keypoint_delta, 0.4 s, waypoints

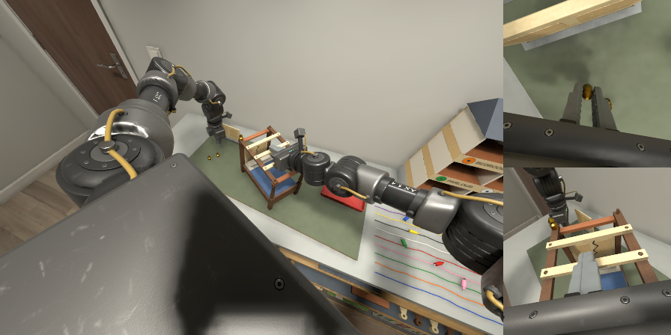R 79 485 454, -48 43 77, 85 0 53, 0. L -171 681 676, -1 100 -1, 53 -1 -85, 15. Base. Head 46 53. Camera 1533, 0 80 60, 100 0 0

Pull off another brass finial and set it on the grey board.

R502511502498510493505510498 L495528503494500515510500489 B500500499
